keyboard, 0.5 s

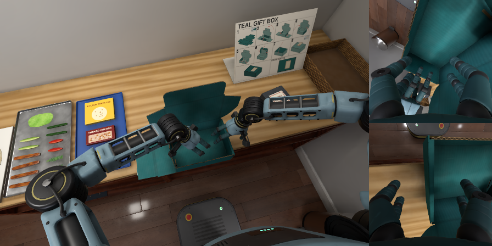R 176 734 276, -18 98 -4, -96 -19 -21, 108, tips 18 -62 131, 19 62 131, -19 62 131, -19 -62 131. L 40 682 229, 40 91 10, -65 21 73, 67, tips 19 42 131, 19 -42 131, -19 -41 131, -19 42 131. Base. Camera 1681, -2 91 42, 100 2 0

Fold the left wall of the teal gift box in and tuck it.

R> a32 r26 w1 i1 l5 x1 L> a63 r3 s25 k7 q18 l3
